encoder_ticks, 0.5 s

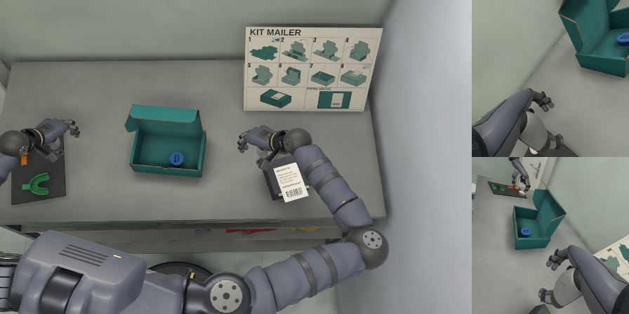R joints 76 66 -89 99 107 -48 -25, 510 -254 140, -14 11 -98, 63 77 0, 45, tips 15 17 125, 24 77 125, 7 77 125, -10 40 66, -21 39 59. L joints 15 57 -19 109 55 -62 7, 513 326 91, 0 0 -100, -94 35 0, 55, tips 15 -12 124, 24 -82 125, 6 -82 125, -10 -40 66, -21 -39 60. Torso joints 773. Base. Camera 40 -238 1314, 36 2 -93, 9 -100 1
2913,2801,1040,3179,3266,1502,1766,45,15,17,125,24,77,125,7,77,125,-10,40,66,-21,39,59,2218,2695,1832,3286,2675,1342,2125,55,15,-12,124,24,-82,125,6,-82,125,-10,-40,66,-21,-39,60,773,0,0,2048

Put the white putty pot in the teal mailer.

2912,2802,1040,3180,3266,1502,1766,45,15,17,125,24,77,125,6,77,125,-10,40,66,-21,39,60,2245,2710,1856,3100,2761,1400,1992,55,15,-12,124,24,-82,125,6,-82,125,-10,-40,66,-21,-39,60,773,0,0,2048
